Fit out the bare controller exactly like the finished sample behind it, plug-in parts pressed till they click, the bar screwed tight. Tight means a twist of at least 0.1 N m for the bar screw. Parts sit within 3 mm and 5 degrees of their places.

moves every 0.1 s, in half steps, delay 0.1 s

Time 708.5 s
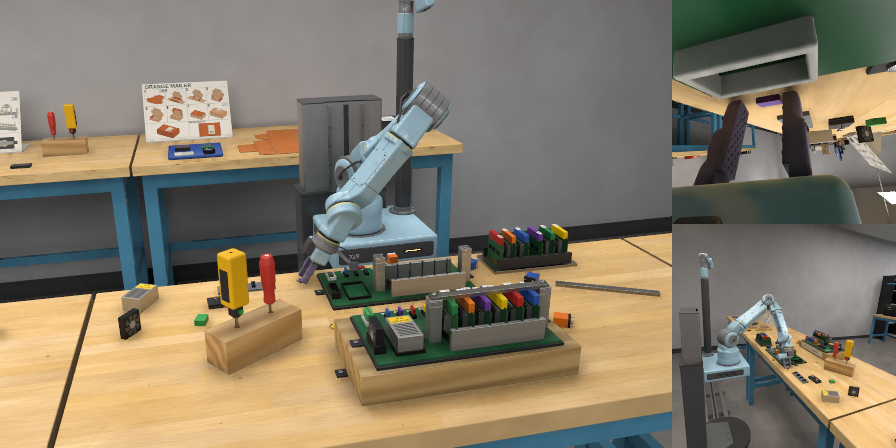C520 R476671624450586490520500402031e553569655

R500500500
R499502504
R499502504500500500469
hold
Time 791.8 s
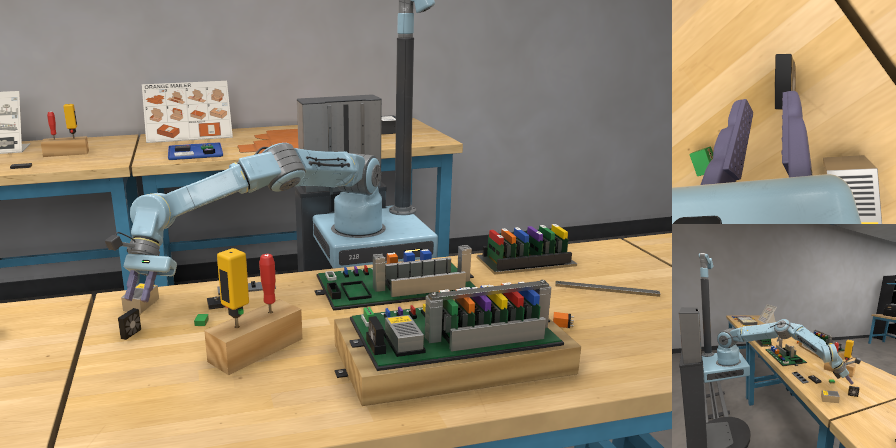C520 R387654566483573434404501526027e465601641

R499504503497514503500
Re513504493
R500500500
hold
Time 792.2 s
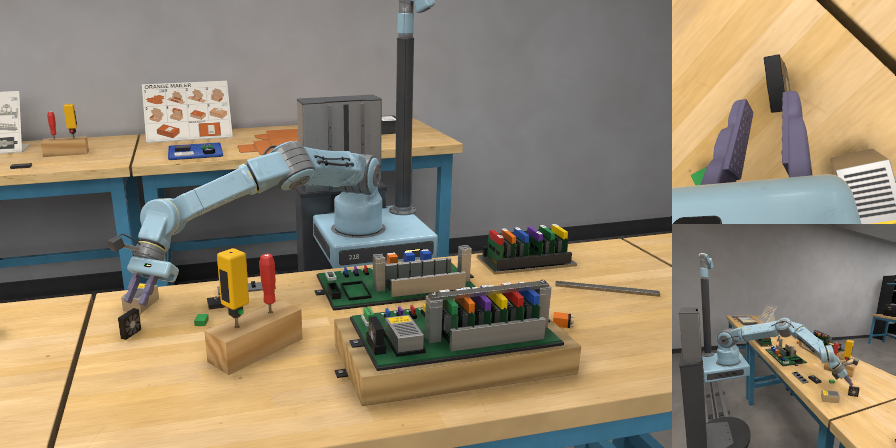C520 R387655566474571434407500538027e469601639

R499502498
R493518487500502500500
R488534477500504500500
R484538474
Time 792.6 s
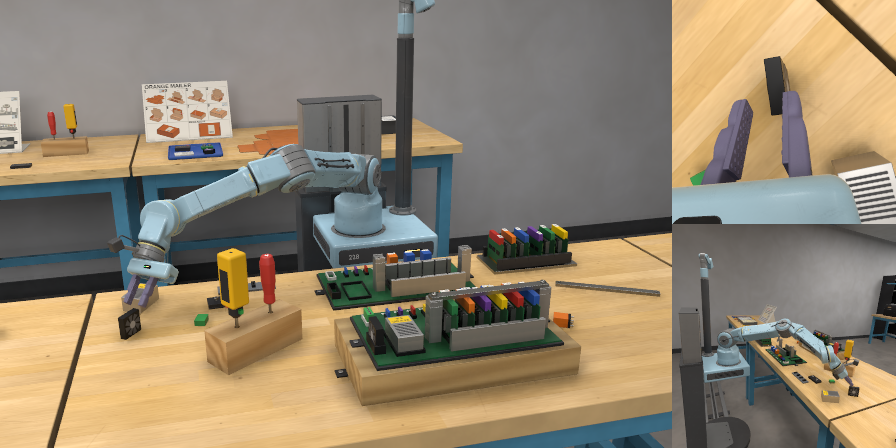C520 R386657565473571435408500538027e469603638

R490532476
R495520487
R502508495
R504502499
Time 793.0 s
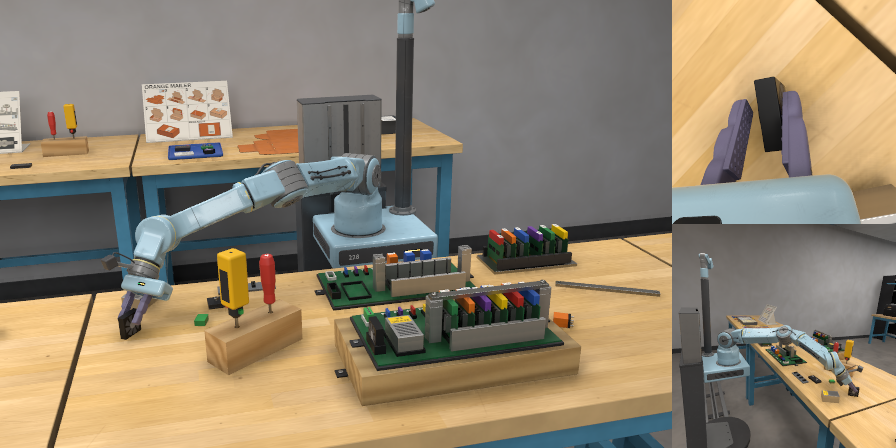C520 R384664560472571435408500539027e464612638

hold
hold
R500500500500500500473
hold
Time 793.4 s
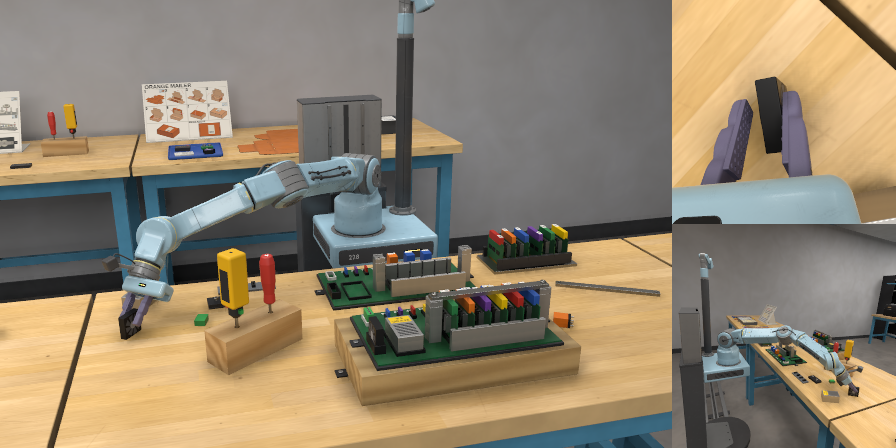C520 R384664560472571435408500539027e465612638

hold
hold
hold
hold
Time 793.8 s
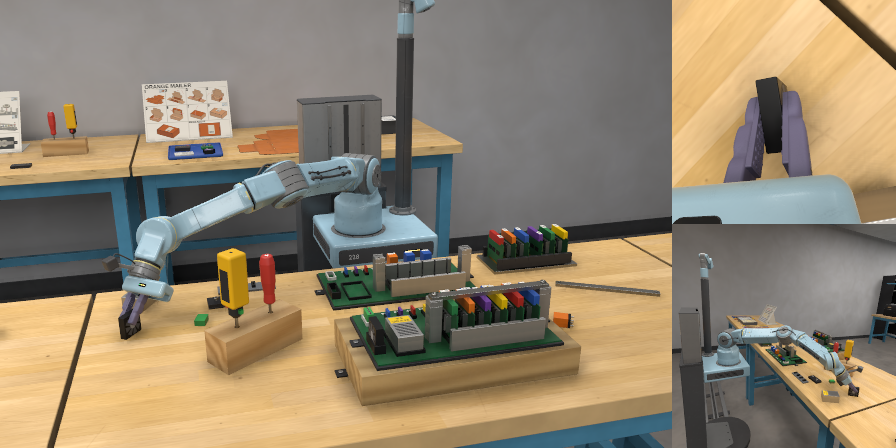C520 R384664560472571435408500539014e465612638

hold
hold
R510486503
R524472509500496500500
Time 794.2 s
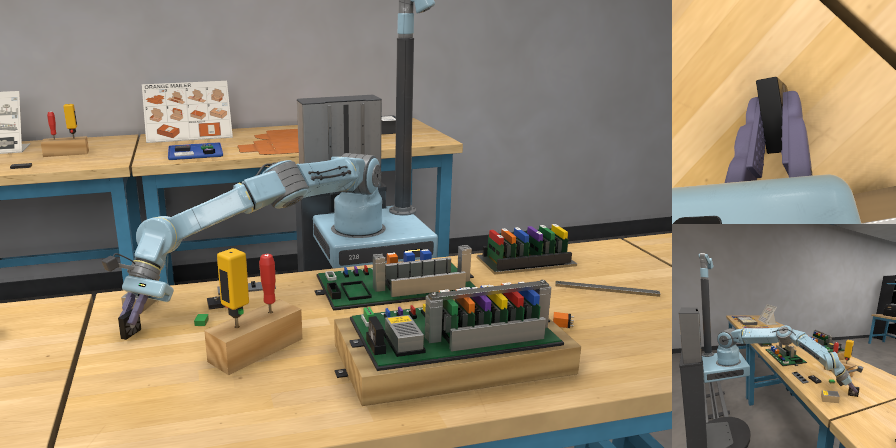C520 R384664560472571435408500539014e465612638

R550472516500492500500
R571484526500488500500
R592488532500486500500e573422496
R600488537502484499500e575422501
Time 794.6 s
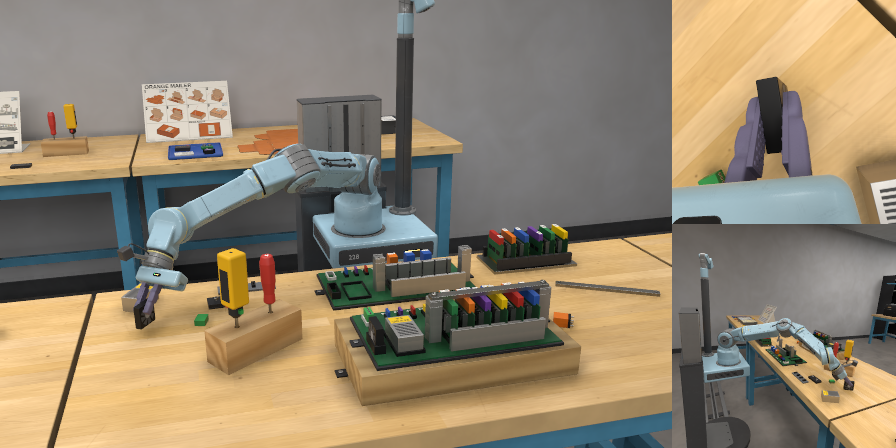C520 R395659564476570433406500534014e474599637

R604490538501482497500e569426510
R607490539499482498500e565430516
R607490539500482500500e562434519
R606490537502482499500e559438522
